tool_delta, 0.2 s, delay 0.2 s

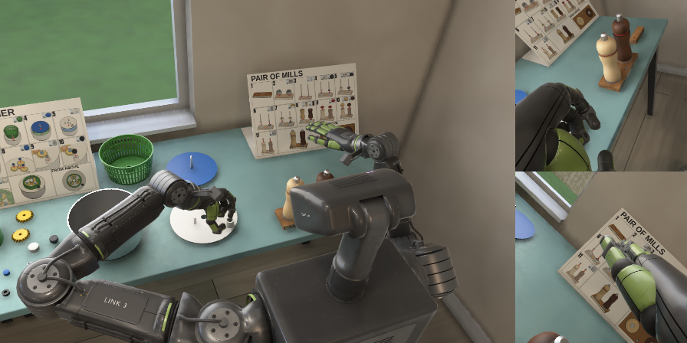R 261 871 1040, -21 93 29, -55 -35 75, 30, tips 55 104 74, 27 143 97, 5 153 102, -18 145 97, -39 121 88. L -21 861 746, 36 92 -16, -41 0 -91, 14, tips 18 -26 107, 17 -68 108, 6 -44 74, -10 -40 66, -22 -39 59. Base. Camera 1079, 4 67 74, 100 -6 0

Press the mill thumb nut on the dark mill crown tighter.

R498513467509516455500t500500500i500500500m500500500r500500500l500502497 L500500500t500500500i500500500m500500500r500500500l500500500 B500500500
